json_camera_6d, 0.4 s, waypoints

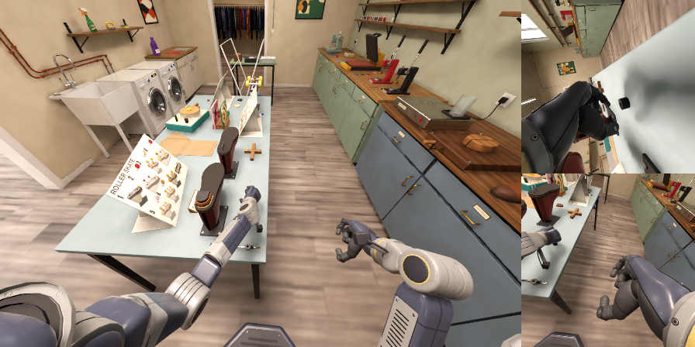R 222 204 511, -39 59 71, 29 -65 70, 26, tips 17 18 107, 16 75 107, 6 44 74, -10 41 66, -21 39 59. L -75 117 875, -57 3 82, -71 48 -51, 23, tips 15 -21 124, 16 -73 125, 6 -44 74, -10 -41 66, -21 -39 60. Base. Camera 737, 0 -73 -69
{"right": {"position": [0.222, 0.204, 0.511], "rotation": [-0.874, -0.478, -0.087, 0.289, -0.655, 0.699], "gripper": 0.026, "thumb": [0.017, 0.018, 0.107], "index": [0.016, 0.075, 0.107], "middle": [0.006, 0.044, 0.074], "ring": [-0.010, 0.041, 0.066], "little": [-0.021, 0.039, 0.059]}, "left": {"position": [-0.075, 0.117, 0.875], "rotation": [0.413, 0.875, 0.253, -0.709, 0.483, -0.515], "gripper": 0.023, "thumb": [0.015, -0.021, 0.124], "index": [0.016, -0.073, 0.125], "middle": [0.006, -0.044, 0.074], "ring": [-0.010, -0.041, 0.066], "little": [-0.021, -0.039, 0.060]}, "base": [0.000, 0.000, 0.000]}

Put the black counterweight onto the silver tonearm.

{"right": {"position": [0.222, 0.204, 0.512], "rotation": [-0.874, -0.477, -0.087, 0.289, -0.655, 0.698], "gripper": 0.027, "thumb": [0.017, 0.018, 0.107], "index": [0.016, 0.076, 0.107], "middle": [0.006, 0.044, 0.074], "ring": [-0.010, 0.041, 0.066], "little": [-0.021, 0.039, 0.059]}, "left": {"position": [-0.065, 0.137, 0.911], "rotation": [0.413, 0.875, 0.252, -0.708, 0.483, -0.515], "gripper": 0.022, "thumb": [0.015, -0.021, 0.124], "index": [0.015, -0.073, 0.125], "middle": [0.006, -0.044, 0.074], "ring": [-0.010, -0.041, 0.067], "little": [-0.021, -0.039, 0.060]}, "base": [0.000, 0.000, 0.000]}
